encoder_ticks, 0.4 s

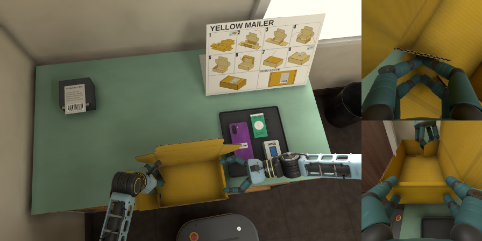R joints 57 44 -112 96 7 22 127, 351 4 66, 4 92 -39, 100 -4 1, 80, tips 20 -48 131, 19 48 131, -19 48 131, -19 -49 131. L joints -9 41 -11 109 52 -74 50, 391 257 34, 15 -31 -94, -85 -52 3, 0, tips 18 9 128, 19 -6 128, -19 -9 128, -19 5 128. Torso joints 794. Base. Camera 237 200 1104, 31 -7 -95, -17 -99 1
2693,2544,769,3139,2124,2293,3498,80,20,-48,131,19,48,131,-19,48,131,-19,-49,131,1949,2517,1923,3283,2636,1203,2612,0,18,9,128,19,-6,128,-19,-9,128,-19,5,128,794,0,0,2048

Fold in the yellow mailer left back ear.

2690,2538,767,3128,2126,2294,3503,79,18,-47,131,19,47,131,-19,47,131,-19,-48,131,1877,2434,1943,3377,2491,1227,2877,0,18,-1,124,19,9,120,-19,7,120,-19,-9,120,793,0,0,2048
